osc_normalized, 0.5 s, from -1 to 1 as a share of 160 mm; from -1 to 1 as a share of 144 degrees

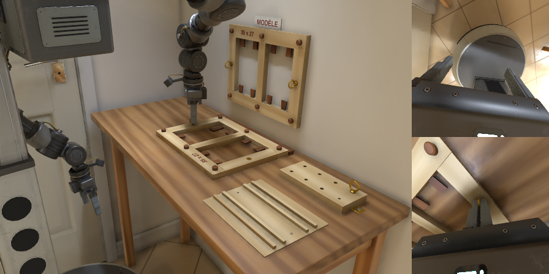R 484 9 837, 0 0 -100, 55 84 0, 4. L 139 172 540, 11 -15 -98, 0 -99 15, 110. Base. Camera -198 -891 1270, 58 71 -41, 77 -63 0

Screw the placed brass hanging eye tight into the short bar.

[0.000, -0.001, 0.018, -0.002, 0.002, 0.001, 0.53, 0.000, 0.000, 0.000, 0.000, 0.000, 0.000, -1.00, 0.000, 0.000, 0.000]
